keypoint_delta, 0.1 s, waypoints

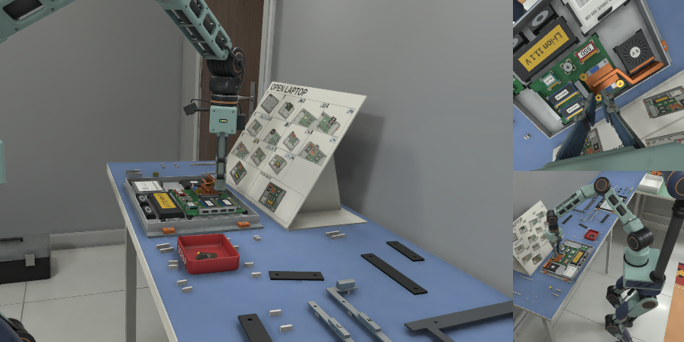R -68 286 1062, 0 100 0, -6 0 100, 14. Base. Camera 329, 2 23 97, 100 -7 0

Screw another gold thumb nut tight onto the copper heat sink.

R501500500489500516510500485 B500500500
